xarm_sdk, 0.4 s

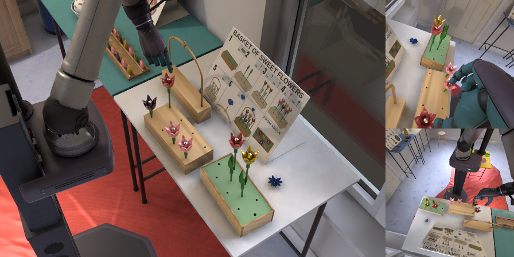R 428 235 1121, 25 -2 -97, -7 -100 0, 44, tips 15 6 124, 15 87 125, 7 43 74, -10 40 65, -21 39 60. Base. Camera 10 -904 2284, 26 57 -78, 91 -41 0
arm.set_servo_cartesian([428.3, 235.3, 1121.2, 179.8, -14.7, -4.0])
arm.set_gripper_position(388)
arm.move_thumb(14.6, 6.2, 124.0)
arm.move_index(14.7, 86.8, 125.0)
arm.move_middle(6.7, 43.4, 73.9)
arm.move_ring(-9.5, 40.1, 65.5)
arm.move_little(-21.1, 39.1, 59.5)
base.move(0.0, 0.0, 0.0)

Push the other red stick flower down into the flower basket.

arm.set_servo_cartesian([420.9, 258.4, 1126.5, 180.0, -12.4, 0.0])
arm.set_gripper_position(390)
arm.move_thumb(14.6, 6.3, 124.0)
arm.move_index(14.7, 87.5, 125.0)
arm.move_middle(6.7, 43.4, 74.0)
arm.move_ring(-9.6, 40.0, 65.4)
arm.move_little(-21.4, 39.1, 59.0)
base.move(-0.1, 0.0, 0.0)
